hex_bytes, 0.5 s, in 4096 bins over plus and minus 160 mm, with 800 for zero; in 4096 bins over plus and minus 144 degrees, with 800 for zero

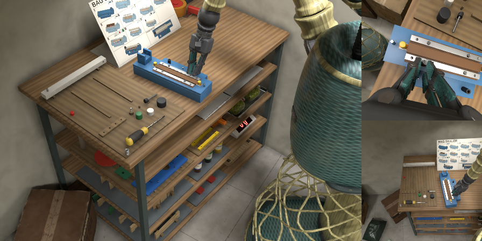R 61 1201 1519, -23 93 -29, -82 -3 57, 15. Base. Camera 1276, 0 70 71, 100 0 0

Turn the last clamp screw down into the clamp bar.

83F83E77B84F7F072DDDF800800800
